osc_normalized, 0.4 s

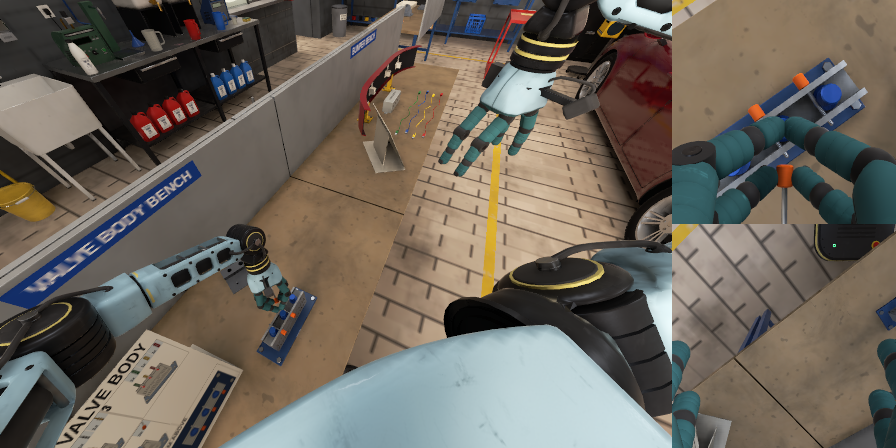R 314 -421 556, 0 0 -100, 0 100 0, 112, tips 19 -66 131, 19 66 131, -19 66 131, -19 -66 131. L 381 20 160, -42 -1 -91, -3 100 0, 0, tips 19 7 130, 19 -6 130, -19 -11 131, -19 13 131. Base. Camera 120 -36 796, 55 -27 -79, -45 -90 0

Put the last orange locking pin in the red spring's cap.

[0.000, 0.000, 0.000, 0.000, 0.000, 0.000, -1.00, 0.000, 0.000, 0.000, 0.000, 0.000, 0.000, 0.000, 0.000, 0.000, 0.000, 0.000, 0.000, -0.125, -0.241, -0.014, -0.010, 0.042, 0.315, 1.00, 0.000, 0.000, 0.000, 0.000, 0.000, 0.000, 0.000, 0.000, 0.000, 0.000, 0.000, 0.000, 0.000, 0.000, 0.000]
